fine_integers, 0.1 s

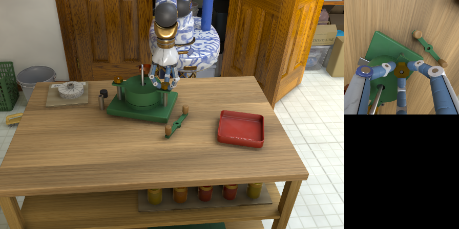R 547 -98 123, 0 0 -100, 95 -30 0, 27, tips 0 -22 146, 19 11 146, -18 10 146. Base. Camera 1601 -176 761, -80 8 -59, 8 100 2
54659,-9790,12285,25294,18582,0,2684,0,-2184,14572,1861,1061,14611,-1823,1040,14551,0,0,0

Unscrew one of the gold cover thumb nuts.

54643,-9775,12342,19730,24411,11,1241,0,-978,14033,138,38,13660,-231,150,13679,7,-7,-1
